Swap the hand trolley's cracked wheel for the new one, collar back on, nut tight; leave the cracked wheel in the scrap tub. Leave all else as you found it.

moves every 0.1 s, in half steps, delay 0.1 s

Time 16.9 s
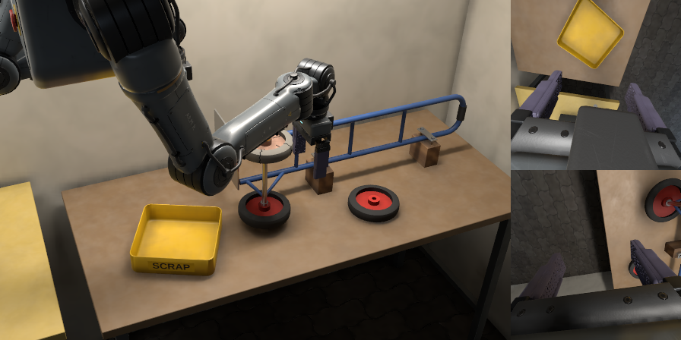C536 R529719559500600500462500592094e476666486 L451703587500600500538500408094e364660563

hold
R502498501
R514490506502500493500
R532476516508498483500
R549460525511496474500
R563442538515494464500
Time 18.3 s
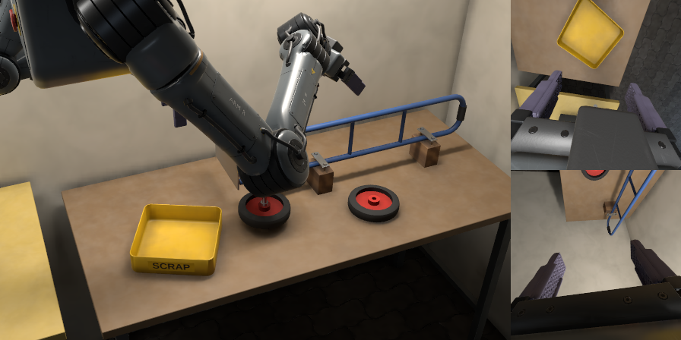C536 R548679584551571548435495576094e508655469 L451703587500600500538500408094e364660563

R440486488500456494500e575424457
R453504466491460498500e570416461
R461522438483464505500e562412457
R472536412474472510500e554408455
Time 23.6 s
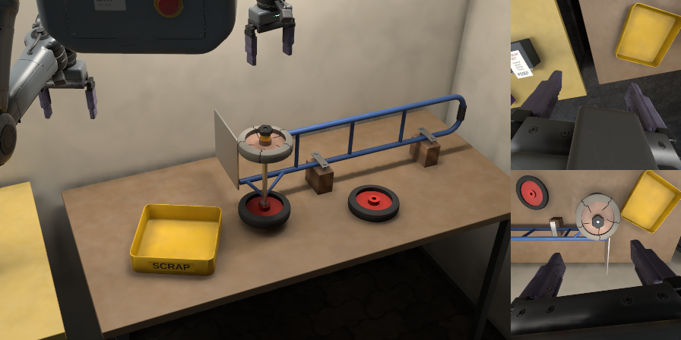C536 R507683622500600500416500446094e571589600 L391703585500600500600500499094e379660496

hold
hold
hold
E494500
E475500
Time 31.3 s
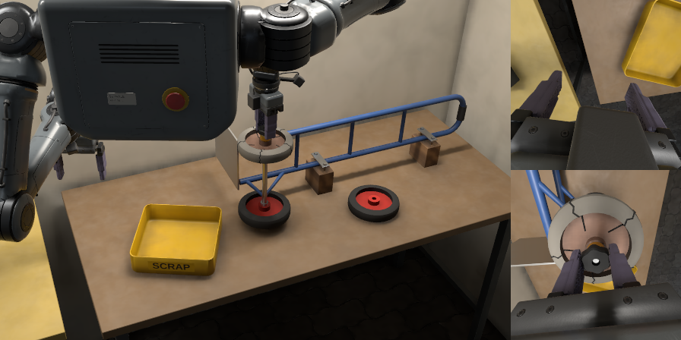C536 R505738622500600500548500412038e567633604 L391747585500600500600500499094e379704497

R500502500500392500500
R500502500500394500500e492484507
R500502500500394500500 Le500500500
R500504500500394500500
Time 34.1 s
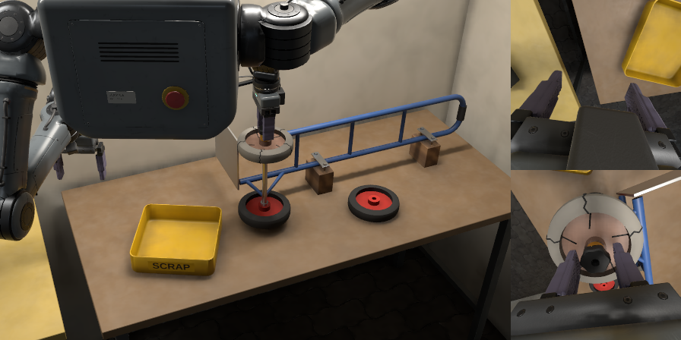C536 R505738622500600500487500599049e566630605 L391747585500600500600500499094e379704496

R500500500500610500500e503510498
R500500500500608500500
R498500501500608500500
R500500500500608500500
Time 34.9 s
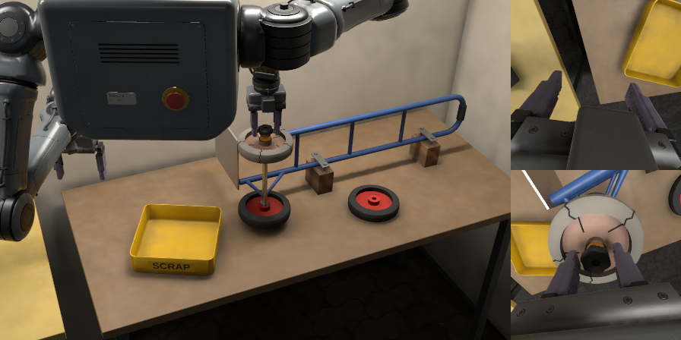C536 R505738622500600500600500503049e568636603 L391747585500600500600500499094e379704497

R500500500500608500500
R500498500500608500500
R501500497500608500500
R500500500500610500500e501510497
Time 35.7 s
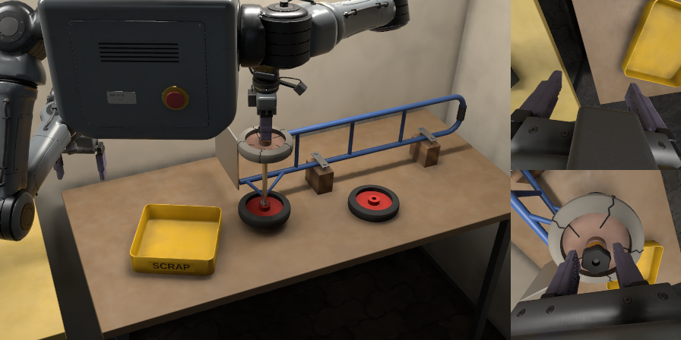C536 R505738622500600500493500400049e569642601 L391747585500600500600500499094e379704496

R500498500500608500500
R500498500500608500500
R500502500500610500500e499512498
R500500500500604500481
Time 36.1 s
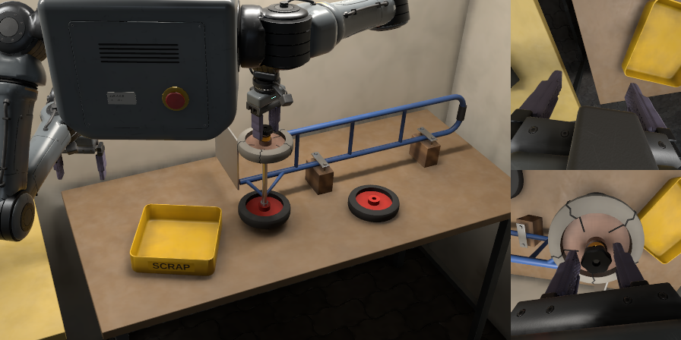C536 R505738622500600500421500438049e569642601 L391747585500600500600500499094e379704496

R500500500498570501500
R500500500500534500500
R500500500500512500500
hold
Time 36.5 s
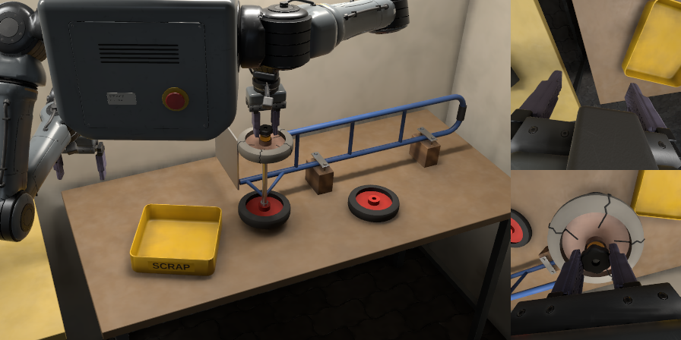C536 R505738622500600500402500478038e570643600 L391747585500600500600500499094e379704497

hold
R500500500500500500500
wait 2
R500500500500484500500
R500498500500462500500e499490503
R500498500500432500500
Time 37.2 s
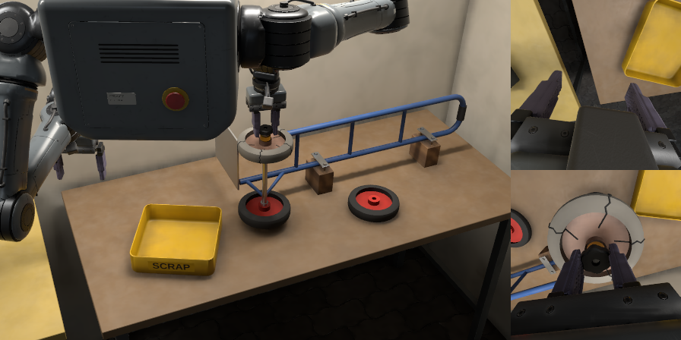C536 R505738622500600500403500475038e570644600 L391747585500600500600500499094e379704497

R500498500500406500500
R500498500500394500500e498488504
R500500500500392500500
R500500500500390500500
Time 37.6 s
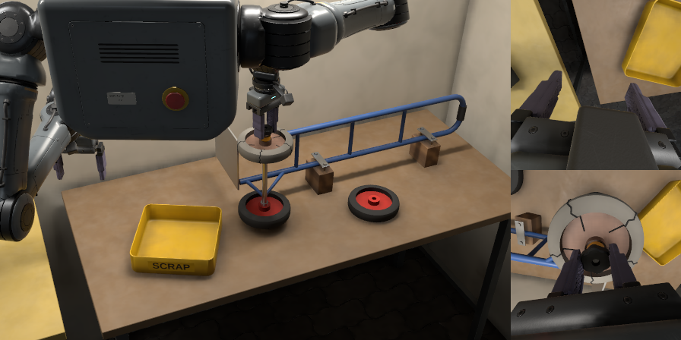C536 R505738622500600500431500428038e569641601 L391747585500600500600500499094e379704496

R500500500500390500500e499482505
R500500500500392500500
R500500500500392500500
R500500500500392500500
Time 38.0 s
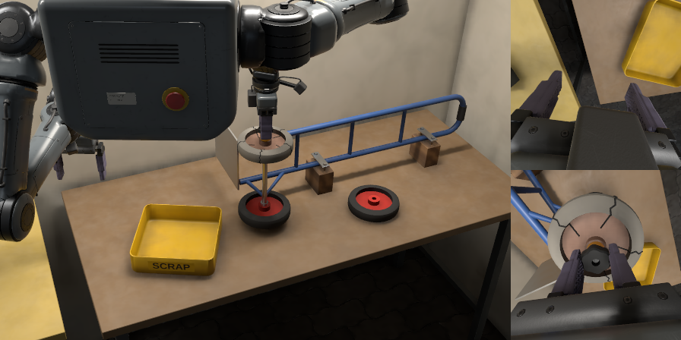C536 R505738622500600500517500401038e568638602 L391747585500600500600500499094e379704496

R500500500500390500500e496486505
R500500500500390500500
R500500500500392500500
R500500500500392500500e498486504
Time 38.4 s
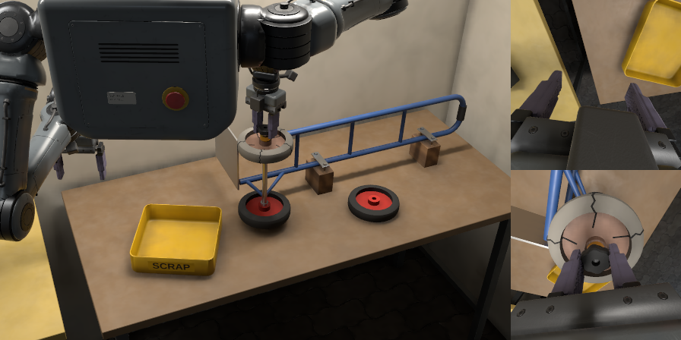C536 R505738622500600500585500447038e567636603 L391747585500600500600500499094e379704496

R500500500500392500500
R500500500500392500500e494482506
R500500500500392500500
R500500500500392500500
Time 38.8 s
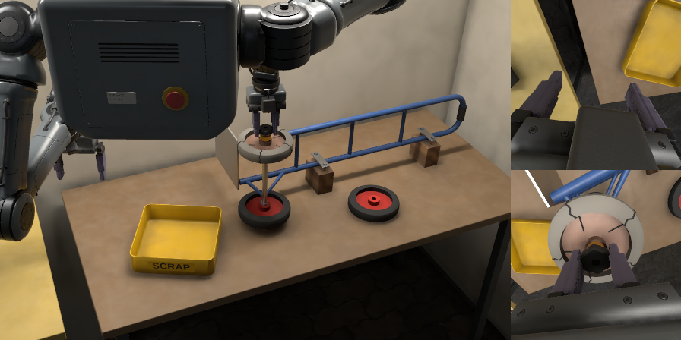C536 R505738622500600500599500516038e566633604 L391747585500600500600500499094e379704496

R500500500500390500500
R500500500500390500500e490484506
R500500500500392500500 Le500500500
R500500500500392500500e502506499
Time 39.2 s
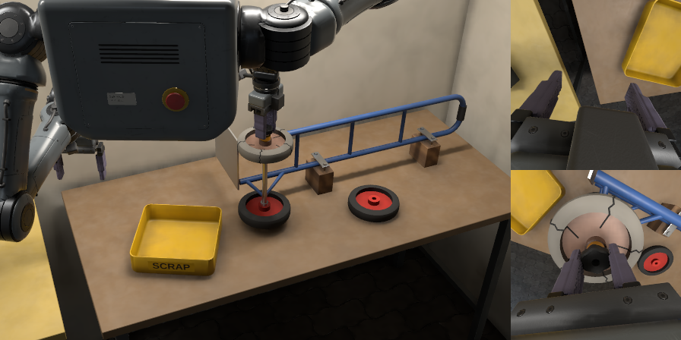C536 R505738622500600500545500589038e565629605 L391747585500600500600500499094e379705497

R500500500500392500500
R500500500500392500500
R500500500500396500500
R500500500500430500500
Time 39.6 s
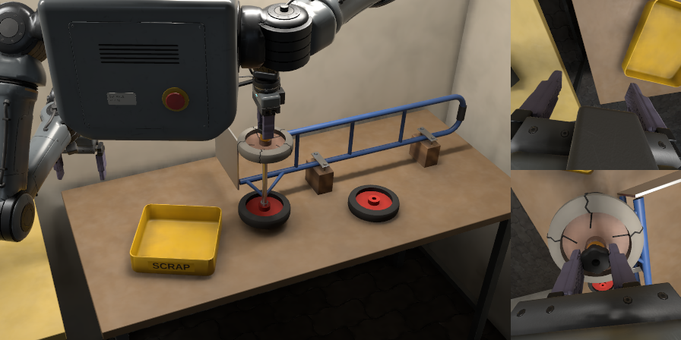C536 R505738622500600500464500593038e565629605 L391747585500600500600500499094e379704497

R500500500500466500510
R500500500500486500500e495494503
hold
hold
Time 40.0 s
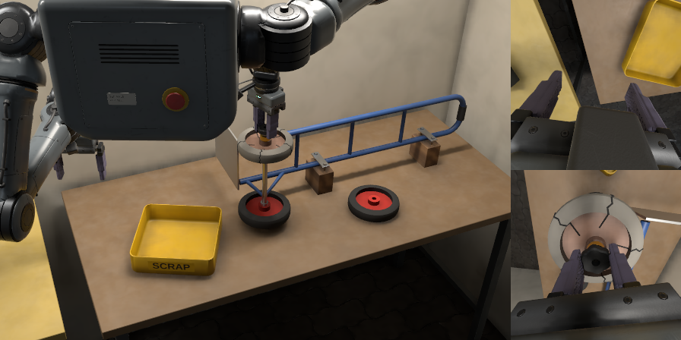C536 R505738622500600500435500576038e564627606 L391747585500600500600500499094e379704497

R500500500500504500500
R500500500500518500500
R500500500500536500500
R502500499500566500500
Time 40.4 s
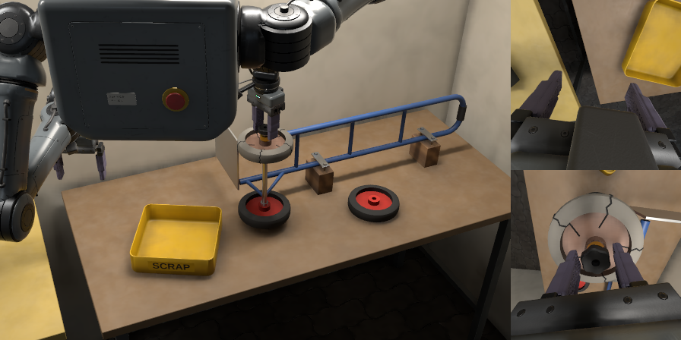C536 R505738622500600500439500579048e564628606 L391747585500600500600500499094e379704497

R500500500500594500500
R500500500500606500500e505512497 Le500498500
R500500500500610500500
R500500500500610500500
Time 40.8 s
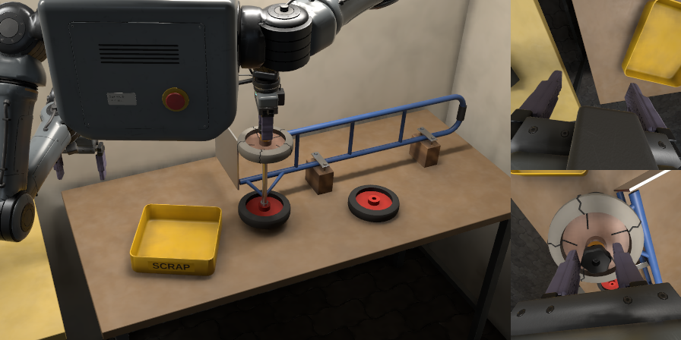C536 R505738622500600500499500600048e566630605 L391747585500600500600500499094e379704497

R500500500500608500500
R500500500500608500500e504510495 Le499500498
R500500500500608500500
R500500500500608500500
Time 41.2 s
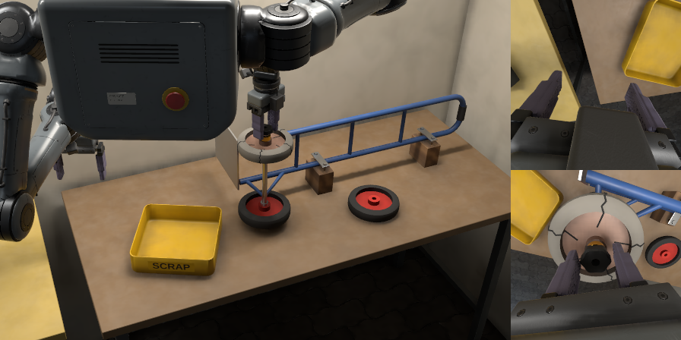C536 R505738622500600500573500568048e567634604 L391747585500600500600500499094e379704497

R500502500500610500500
R498500501500610500500e503506498
R500500500500608500500
R501498502500608500500
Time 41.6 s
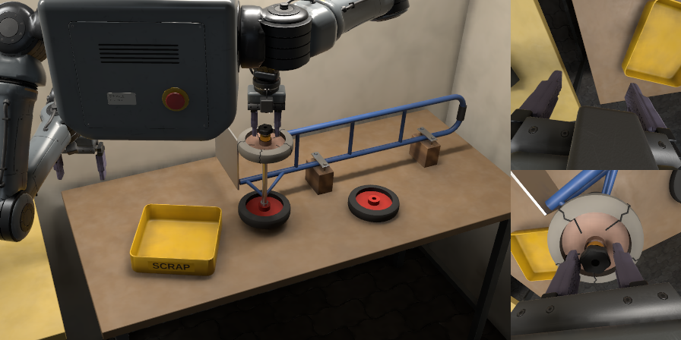C536 R505738622500600500600500491048e568636603 L391747585500600500600500499094e379704497

R500500500500608500500
R500502500499608498500
R500500500499610498500e500506500
R500500500500610500500
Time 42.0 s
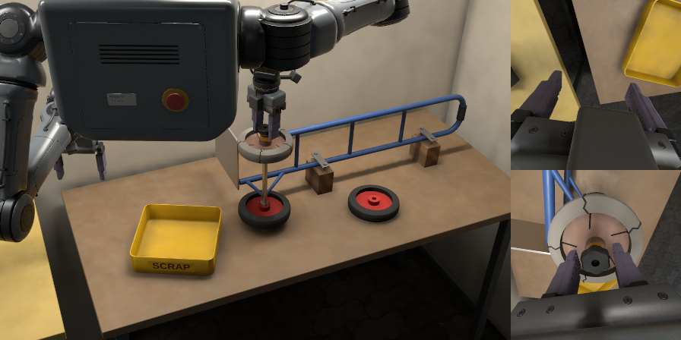C536 R505738622500600500568500427048e569640602 L391747585500600500600500499094e379705497

R500500500500608500500
R499500498500608500500
R500500500500608500500e498498501
R500500500500608500500e497482507
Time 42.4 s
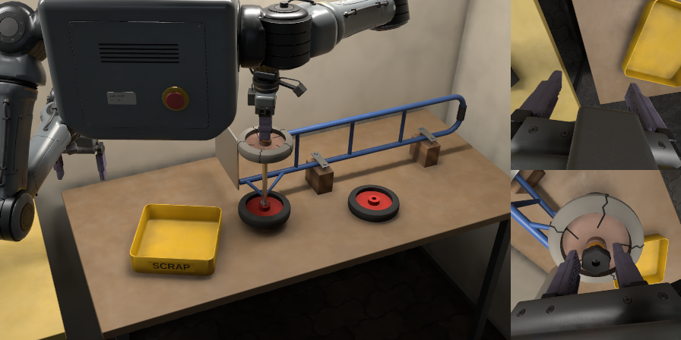C536 R505738622500600500481500402048e569642601 L391747585500600500600500499094e379704497

R500500500500608500500
R500500500500610500500
R500500500500604500482
R500500500500570500500e502500499
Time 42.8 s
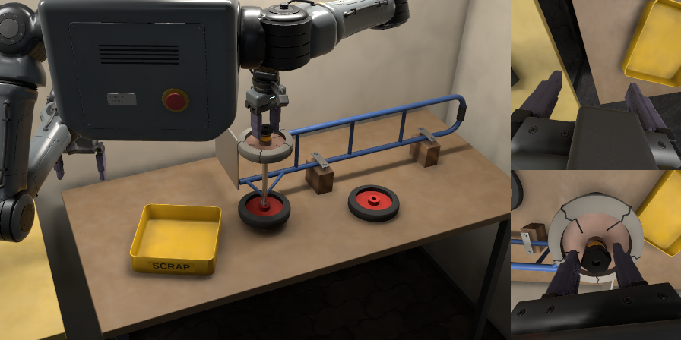C536 R505738622500600500414500449048e569642601 L391747585500600500600500499094e379705497

R500500500500534500500
R500500500500512500500
hold
hold
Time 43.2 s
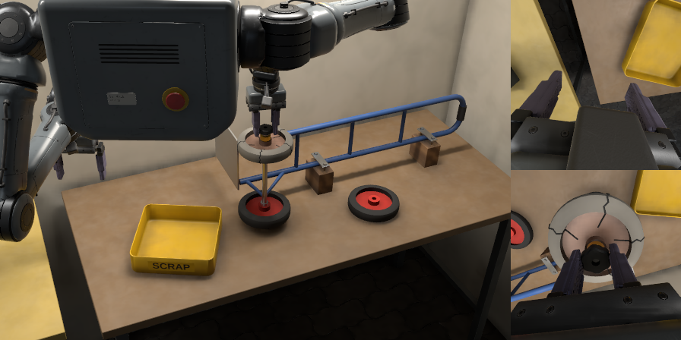C536 R505738622500600500402500481038e569642601 L391747585500600500600500499094e379704497

hold
hold
R500500500500484500500
R500500500500462500500
R500500500500432500500
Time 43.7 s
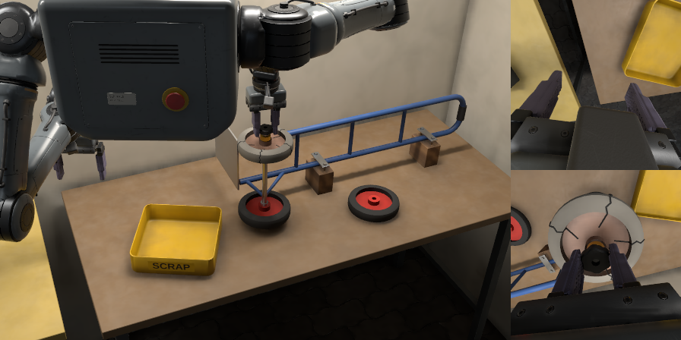C536 R505738622500600500403500476038e569642601 L391747585500600500600500499094e379704497

R500500500500406500500
R502500499500394500500e496484505
R502500499500390500500
R502500499500390500500
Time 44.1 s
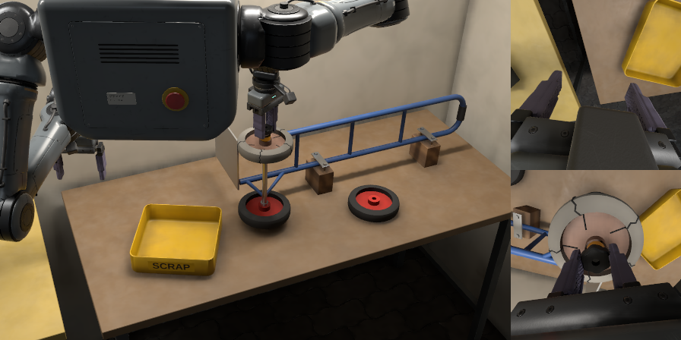C536 R505738622500600500446500416038e569640601 L391747585500600500600500499094e379704497

R502500499500392500500
R500500500500392500500
R500500500500392500500e492486507
R500500500500390500500
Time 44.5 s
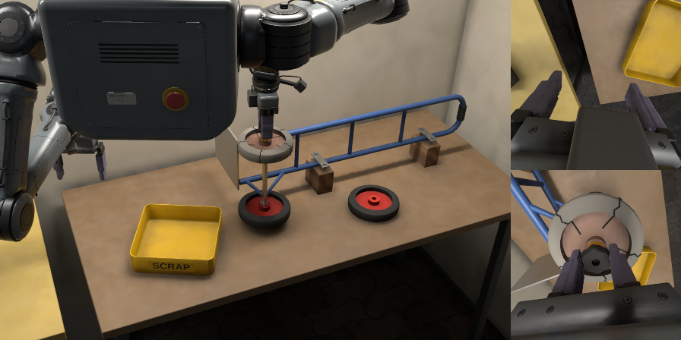C536 R505738622500600500526500403038e569638602 L391747585500600500600500499094e379704497

R502500499500390500500
R501500502500392500500e496484505
R501500502500392500500
R501500502500392500500
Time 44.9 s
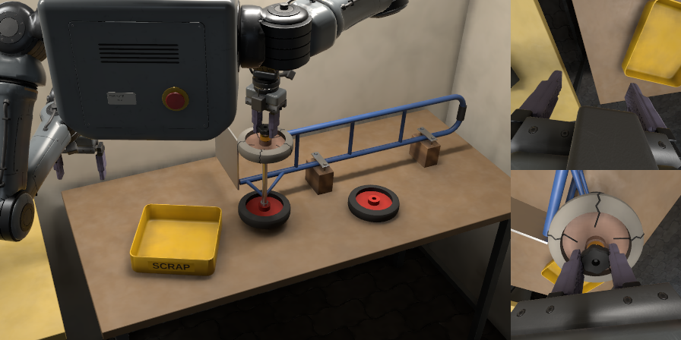C536 R505738622500600500589500455038e567635603 L391747585500600500600500499094e379704497

R501500502500390500500e494484506
R501500502500390500500
R500500500500392500500
R500500500500392500500e492482507
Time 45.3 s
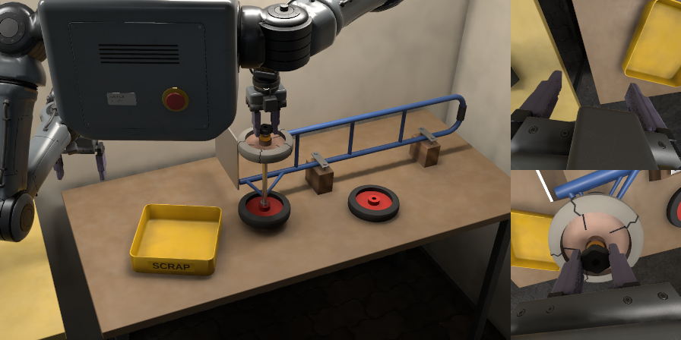C536 R505738622500600500593500536038e566632604 L391747585500600500600500499094e379704497

R500500500500392500500 Le500498500
R500502500500392500500
R500502500500390500500e502504499
R500502500500390500500
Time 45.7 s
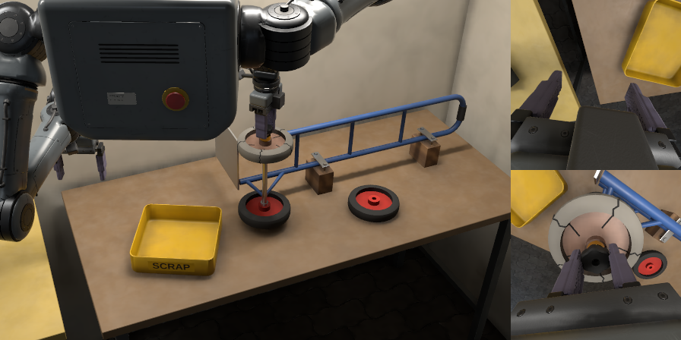C536 R505738622500600500546500589038e565629605 L391747585500600500600500499094e379704496

R500502500500390500500
R500502500500392500500
R500502500500398500500
R500502500500430500500
